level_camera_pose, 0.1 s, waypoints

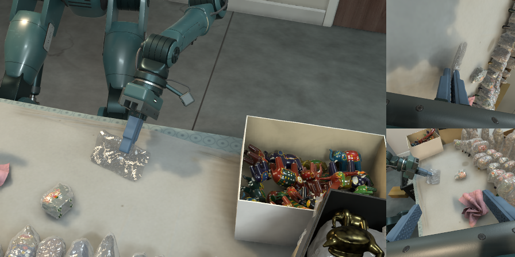R -430 497 727, 79 50 -36, -41 -1 -91, 110. L -92 674 706, -28 68 -68, -26 -73 -63, 3. Camera 699, 4 66 75, 100 -6 0
R393624432579550464459499409110 L477669426472568432474427437003

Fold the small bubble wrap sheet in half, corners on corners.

L477668426472568432474427437002
